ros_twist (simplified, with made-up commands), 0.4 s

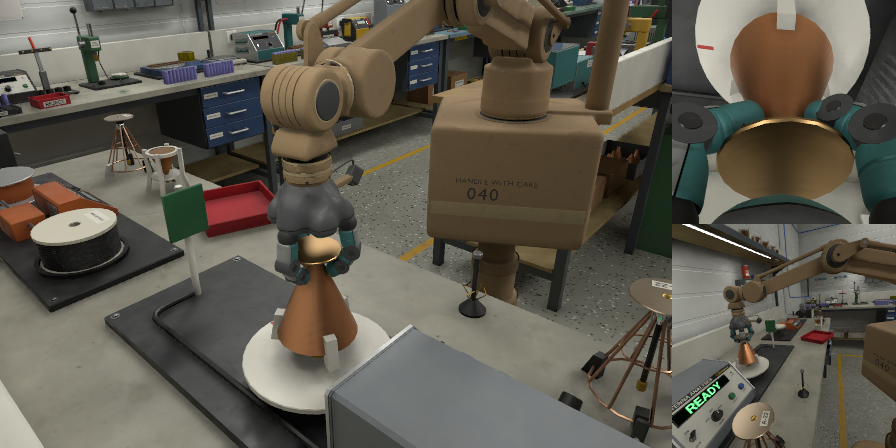R 753 -274 1148, 0 1 -100, 78 63 0, 31, tips 0 -26 117, 23 13 117, -23 13 117. Camera 1309 -83 1491, -86 -25 -44, -26 97 -4

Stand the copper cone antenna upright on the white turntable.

twist: {linear: {x: -0.003, y: 0.001, z: -0.049}, angular: {x: -0.01, y: -0.06, z: 0.02}}
gripper: {position: 0.017}
thumb: {thumb_x: 0.000, thumb_y: 0.000, thumb_z: 0.000}
index: {index_x: 0.000, index_y: -0.003, index_z: 0.000}
middle: {middle_x: -0.002, middle_y: -0.003, middle_z: 0.000}
